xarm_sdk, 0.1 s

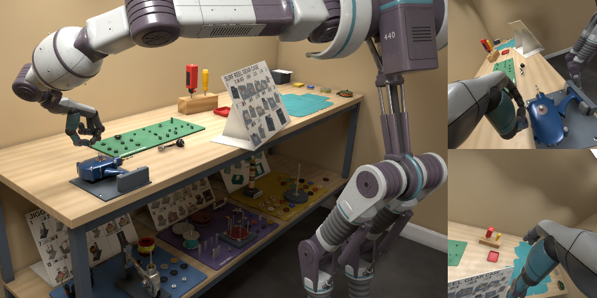R 597 67 567, 0 0 -100, 100 0 0, 119, tips 21 -14 152, 30 130 154, 6 130 155. L 355 817 99, -18 -14 -97, -52 86 -3, 0, tips 25 -46 133, 28 -67 136, 9 -55 80. Base. Camera -923 989 584, 83 -42 -37, -44 -90 3
right.set_servo_cartesian([596.7, 67.4, 567.1, 179.8, -0.1, 89.9])
right.set_gripper_position(850)
right.move_thumb(21.3, -13.6, 151.9)
right.move_index(29.9, 129.6, 153.6)
right.move_middle(5.8, 130.3, 154.5)
left.set_servo_cartesian([355.0, 816.6, 98.7, -178.5, -13.1, -149.3])
left.set_gripper_position(0)
left.move_thumb(24.5, -45.9, 133.4)
left.move_index(28.2, -67.4, 135.9)
left.move_middle(8.9, -55.0, 80.3)
base.move(0.0, 0.0, 0.0)

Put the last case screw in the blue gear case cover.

right.set_servo_cartesian([597.2, 67.6, 566.7, 179.9, 0.0, 89.9])
right.move_thumb(21.2, -13.5, 151.9)
left.set_servo_cartesian([332.6, 848.4, 93.7, -179.0, -13.3, -147.1])
left.set_gripper_position(1)
left.move_thumb(24.4, -49.5, 131.8)
left.move_index(28.4, -64.0, 134.3)
left.move_middle(8.9, -55.0, 80.2)
base.move(-0.1, 0.0, 0.0)
